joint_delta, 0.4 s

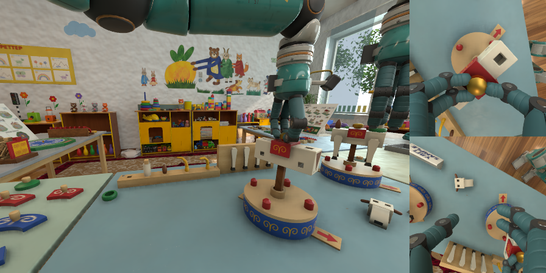R joints 101 80 -63 102 100 -96 -93, 500 -291 227, 0 0 -100, -76 65 0, 55, tips 0 -36 146, 12 35 147, -12 35 147. L joints 118 15 -72 61 -88 93 -113, 511 -125 177, 0 0 -100, -100 8 0, 13, tips 0 17 129, 12 -16 131, -12 -10 129. Torso joints 413. Base. Head 6 12. Camera 193 10 250, 97 11 -21, 11 -99 0

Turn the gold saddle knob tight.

R514500508492510479499501t500501500i500500500m500500500 L499503499507500498571501t500501500i500499500m500499500 B500500500
